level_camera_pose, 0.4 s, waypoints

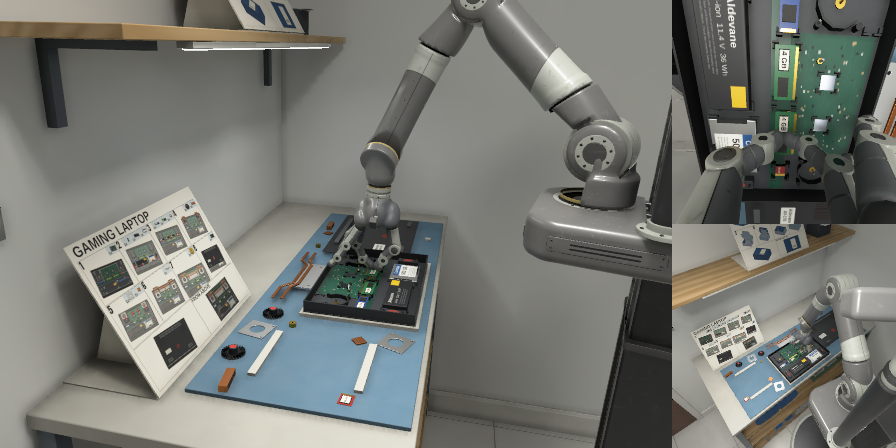R 109 529 1276, -2 100 2, -97 -2 23, 0, tips 0 -12 175, 30 103 174, 0 9 177, -30 94 177. Base. Camera 593, 1 32 95, 100 -2 0
R527632569498600502403498523000t500500500i500500500m500500500r500500500 B500500500

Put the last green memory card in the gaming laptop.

R528633568498600500403498524000t500507497i500505497m500492496
